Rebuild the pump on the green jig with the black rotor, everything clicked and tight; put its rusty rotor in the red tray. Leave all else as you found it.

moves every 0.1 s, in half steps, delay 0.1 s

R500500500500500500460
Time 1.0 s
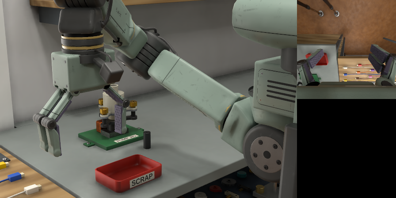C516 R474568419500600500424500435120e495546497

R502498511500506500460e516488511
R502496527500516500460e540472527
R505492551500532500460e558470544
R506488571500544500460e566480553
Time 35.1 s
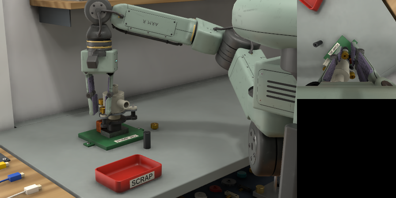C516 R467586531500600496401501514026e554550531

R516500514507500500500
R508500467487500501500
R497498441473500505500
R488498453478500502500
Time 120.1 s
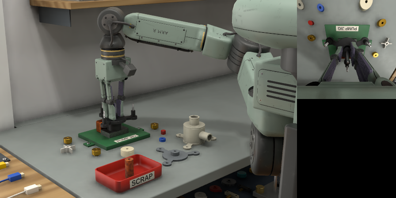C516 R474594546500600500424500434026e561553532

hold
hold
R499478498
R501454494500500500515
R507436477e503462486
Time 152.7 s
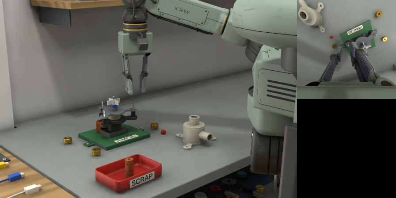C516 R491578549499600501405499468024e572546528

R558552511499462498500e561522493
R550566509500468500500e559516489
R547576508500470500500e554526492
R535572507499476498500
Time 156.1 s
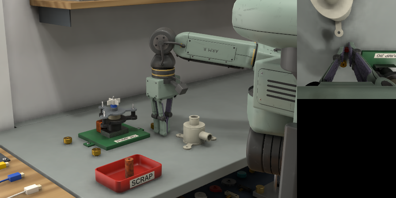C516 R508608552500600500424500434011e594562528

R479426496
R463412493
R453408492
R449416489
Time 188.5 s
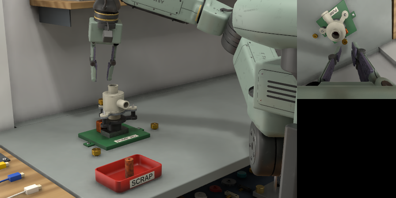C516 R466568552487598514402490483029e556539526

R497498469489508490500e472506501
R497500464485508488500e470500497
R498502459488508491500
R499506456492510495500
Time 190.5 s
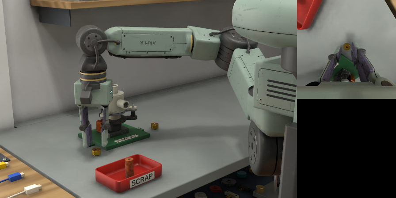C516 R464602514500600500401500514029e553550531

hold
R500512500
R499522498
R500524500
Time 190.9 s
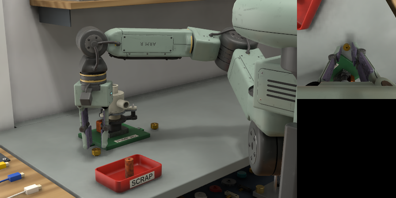C516 R464605514500600500401500514029e553551531

R500518500
R500514500
R500510500
R500508500
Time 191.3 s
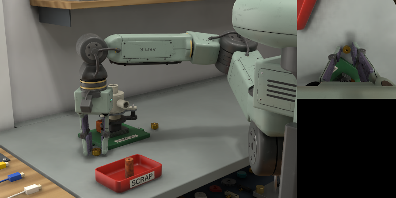C516 R464607514500600500401500514029e553552531

hold
hold
R500500500500502500483
hold
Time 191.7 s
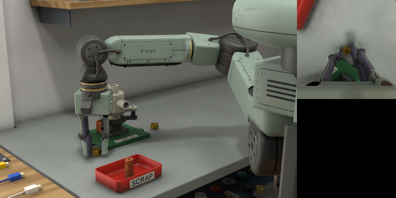C516 R464608514500600500401500514029e553553532

R500500500500500500500
hold
hold
hold
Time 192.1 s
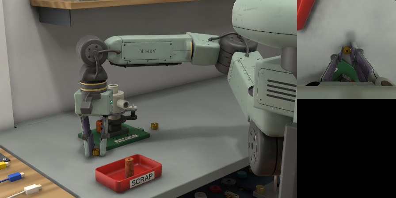C516 R464608514500600500401500514021e553553532

hold
hold
R500478500500500500490
R499450503
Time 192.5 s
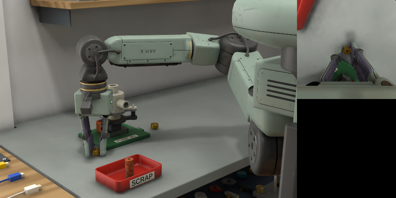C516 R465607514500600500401500514020e553552531

R503420517
R508402535
R511398552
R512402561
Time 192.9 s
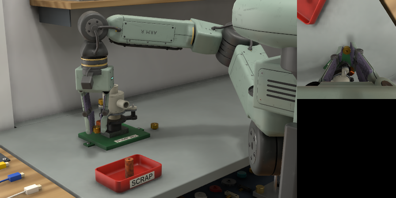C516 R465591519500600500401500514020e554547530

R513424563
R513452560
R508492544
R504526526
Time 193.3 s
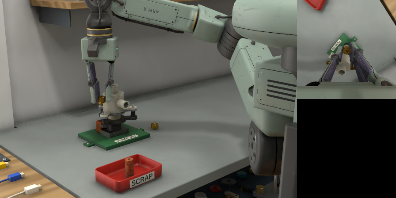C516 R468578531500600499401500514020e555542528

R501538509
R502534503
R500522500
R500516500
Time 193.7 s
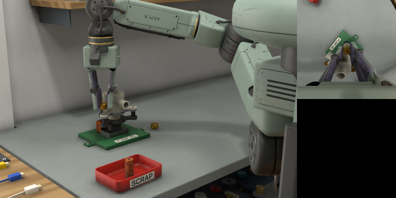C516 R468584533500600500401500514020e556545529

R500510500
hold
R500502500
hold
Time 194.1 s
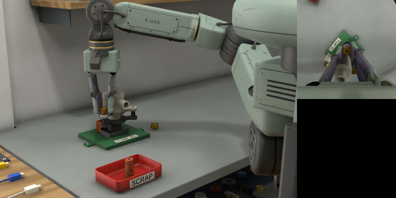C516 R468586533500600500401500514020e556546529

hold
R500500500500500500510
R500500500500500500504
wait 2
R503500505503500501500
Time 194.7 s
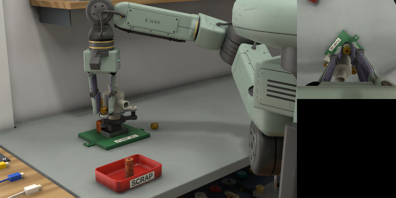C516 R468586533500600500401500514024e556546529

R508500514506500499500
R505500516506500499500
R494500513
R485500488494500501500
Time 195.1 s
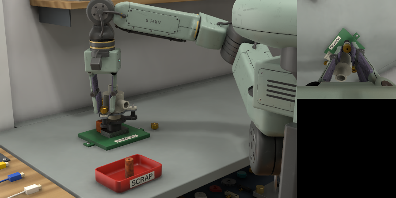C516 R469586535500600503401500514025e557546529

R484500451479500504500
R491498440474500504500e498512504
R504498460483500503500
R517500504502500499500
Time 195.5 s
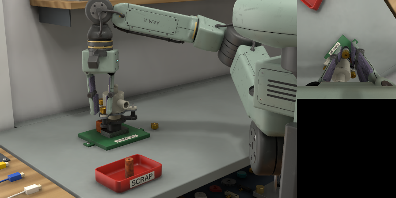C516 R467586529499600492401500514024e555548530

R518502548521500496500
R508502559527500495500
R499502540
R486500497497502499500
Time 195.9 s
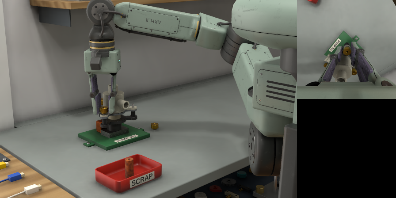C516 R469586535500600503401500513024e556545529

R483498454478502502500
R492498441474500504500
R503498458
R517500504503500501500
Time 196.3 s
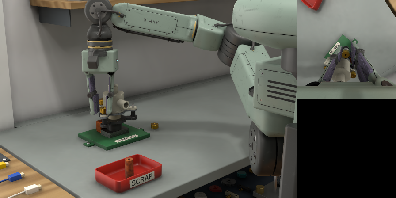C516 R467586529499600492401500514024e555548530

R518502548521500496500
R509502560526500496500
R497500542517502497500
R487500498497502499500
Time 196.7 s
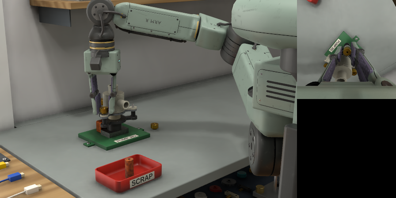C516 R469587534500600501401500513025e557546529

R483498454478500502500
R491498440474500504500
R503498458
R517502504504500500500
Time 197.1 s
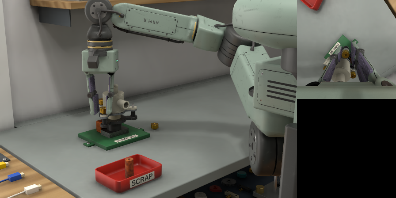C516 R467586529499600492401500514024e555548530

R518502548521500496500
R509502560526500496500
R497500542
R486500497497500499500
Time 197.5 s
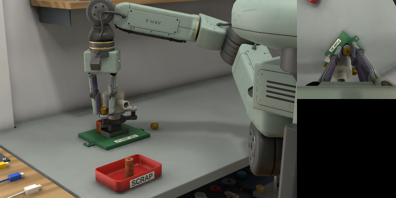C516 R469587535500600503401499514025e556546529

R483500454478500502500
R492498441474500504500
R505498462485500502500
R517500504503500501500
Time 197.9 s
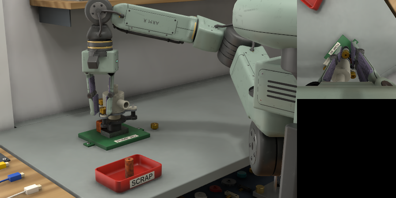C516 R467586529499600492401500514024e555548530

R518502548522500498500
R509502560526500496500
R497500542517502497500
R486500497497502499500
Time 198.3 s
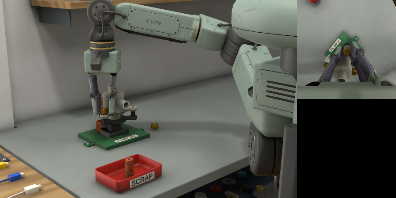C516 R469587534500600501401500513025e557547529

R483500454478500502500
R491498440474500504500
R504498460483500503500
R517500504504500500500
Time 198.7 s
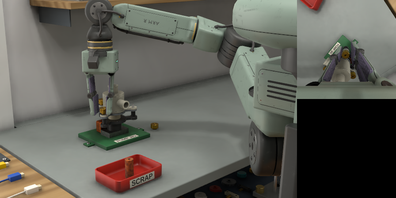C516 R467586527499600491401500514024e556549530

R519502550521500496500
R509502560526500496500e505474490
R498500543517502497500e493480493
R486500497499502498500
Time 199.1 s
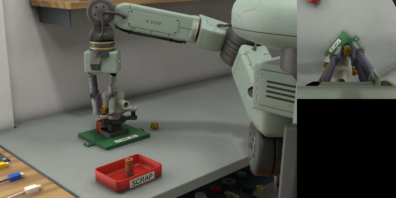C516 R469587534500600501401500513025e557546529

R482500452479500501500
R492500441474500504500
R505500462
R517500504503500501500
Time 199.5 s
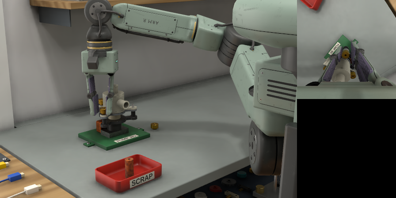C516 R467587528499600492401500514024e555548530

R516500549521500496500
R509500560526500496500
R498500543517502497500
R486500497497500499500
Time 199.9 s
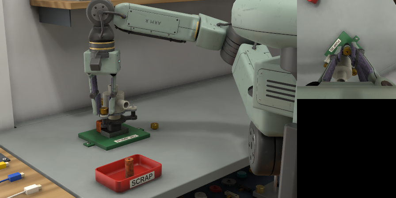C516 R469587534500600501401500514025e557546529

R483498454478500502500
R492498441474500504500
R504498460483500503500
R512500500500500500500
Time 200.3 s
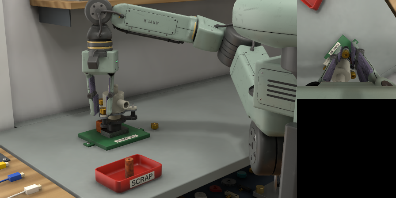C516 R467587529499600492401500514024e555548530

R508502535515500498500
R503502543520500497500
R502500527
R501500509504500500500
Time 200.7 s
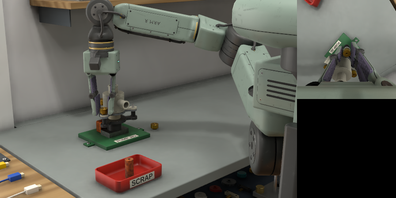C516 R468587532500600498401500514024e556547530

hold
hold
hold
R505500509504500500500
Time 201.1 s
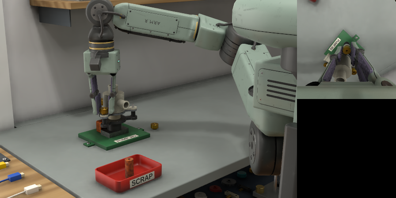C516 R468587533500600500401500514024e556547530

R509500515507500500500
R498500513506500499500
R490500504500502500500
R484500470485500502500
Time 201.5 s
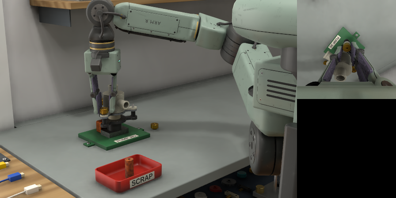C516 R468587535501600504401500514024e557546529

R488498442473500505500
R495498447477500505500
R511500479491500501500
R519502526512500497500
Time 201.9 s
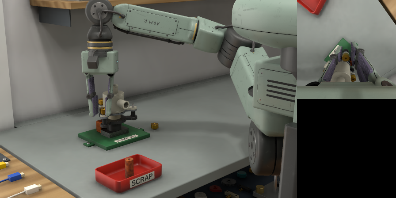C516 R467587527498600491401500514024e555549530

R514502557526500496500
R503502555524502497500
R491500524509502499500
R484498474488500500500
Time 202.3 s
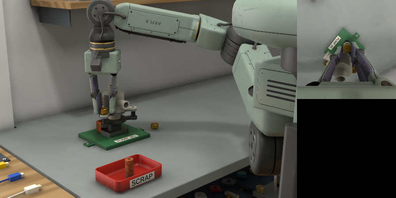C516 R468587535500600503401499514024e556547530

R488498442473500502500
R497498445477498505500
R509500476492500502500
R512502519509500499500
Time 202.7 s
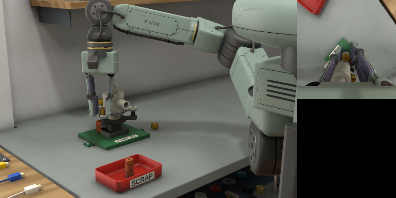C516 R467587527499600491401500514024e555549530

R504502545520500497500
R503500543517502497475
R503500524
hold
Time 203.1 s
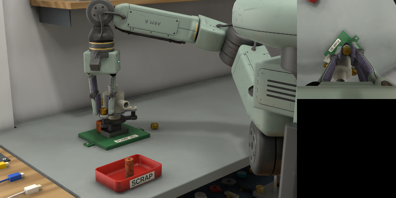C516 R468587533500600499401500514022e556547530

hold
hold
hold
R500500500500502500500
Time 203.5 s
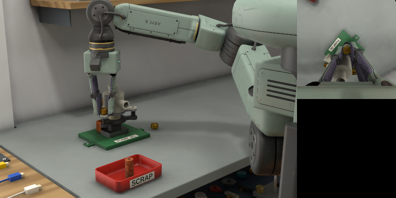C516 R468587533500600500401500514020e556547530

R500500500500516500500
R500500500500530500500
R498500501500536500500
R498500501500530500500
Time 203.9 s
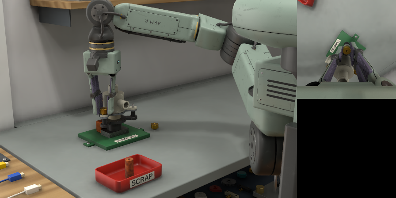C516 R468587533500600500404500529020e556546529

R498500501500520500500
hold
hold
R500500500500502500510
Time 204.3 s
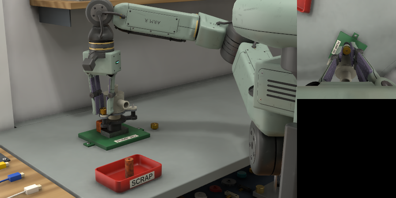C516 R468587533500600500407500537020e556545529

R500500500500502500509
hold
hold
R500496500
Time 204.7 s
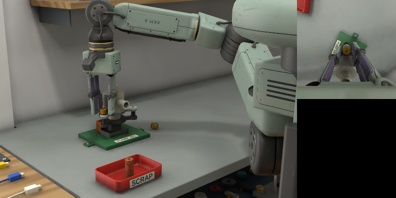C516 R468587533500600500407500537029e556545529

R500478500
R500454500
R501426502
R505410504500504500500
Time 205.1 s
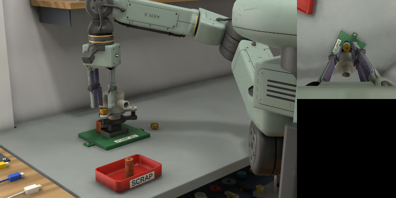C516 R468581533500600500407500538029e556543528

R516420514500516500500
R530448526500532500500
R545476543500548500500e537476487
R555494551500556500500
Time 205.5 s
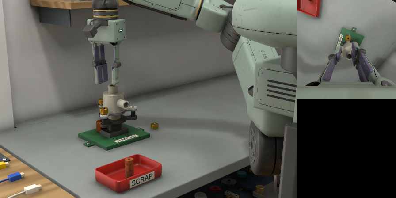C516 R473567537500600500414500551029e556537525

R562510555500562500500
R561524554500562500500e553514505
R558544551502560499500e549532514
R553560547500556500500e549536514
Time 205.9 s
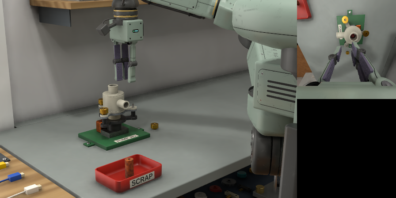C516 R485570548500600500443500583029e566535524

R549572545500550500500e548530510
R548578543500548500500
R547582542500546500500
R542580538500544500500
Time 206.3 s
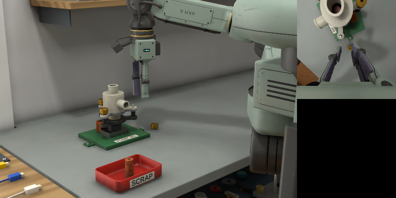C516 R495585557500600500476500597029e576542526

R532568529500534500500
R524558520500524500500
R514540510502512499500
R506528506502506499500
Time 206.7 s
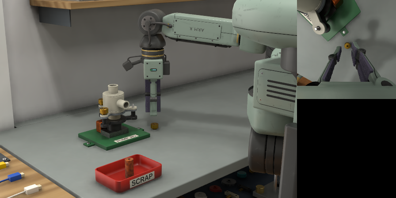C516 R501599563500600500499500600029e584549527

R501518502500502500500
R500514500
R500508500
R500504500
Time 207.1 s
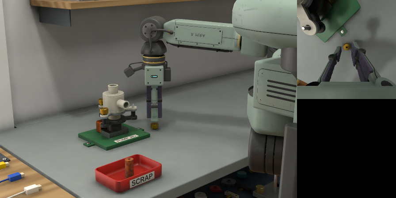C516 R502602563500600500500500600029e584550527

hold
R500502500
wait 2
R500510500
R500522500
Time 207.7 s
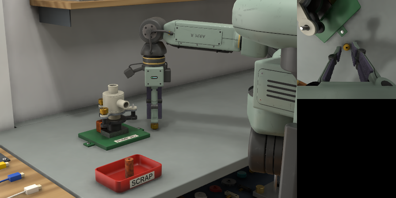C516 R502603563500600500500500600029e584550527

R500526500
R500518500
R500512500
R500510500
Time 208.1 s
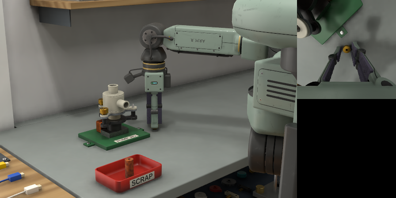C516 R502607563500600500500500600029e585552528

R500508500
hold
hold
R500500500500500500483
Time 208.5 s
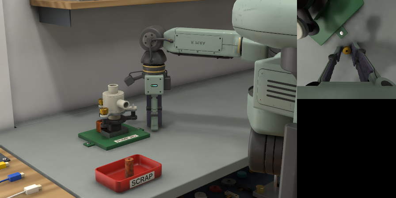C516 R502608563500600500500500600029e585553528

hold
hold
hold
hold
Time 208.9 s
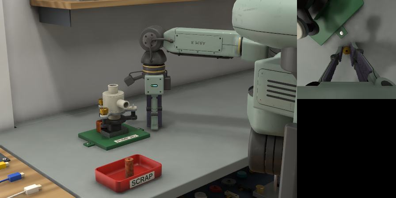C516 R502608563500600500500500600021e585553528

hold
hold
hold
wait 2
R500478500
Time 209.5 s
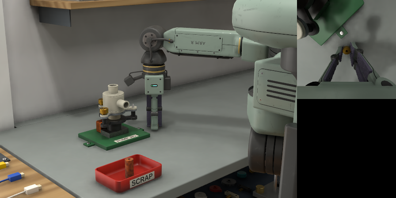C516 R502608563500600500500500600020e585553528

R498450497
R485418488
R472402473
R458398462
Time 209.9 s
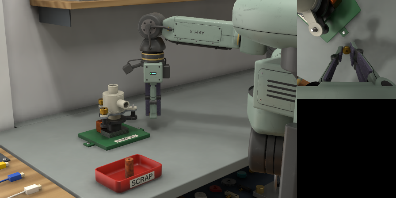C516 R500597561500600500500500600020e584549527

R452406457
R451426455e454470493
R452450457e457496506
R467492469e472514512
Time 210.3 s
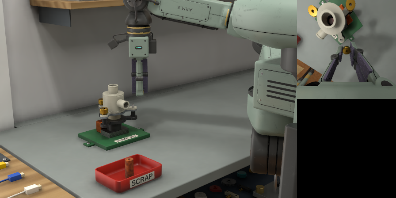C516 R490579552500600500500500600020e575540525

R481524484e491520512
R494538494
R498532497
R500524500
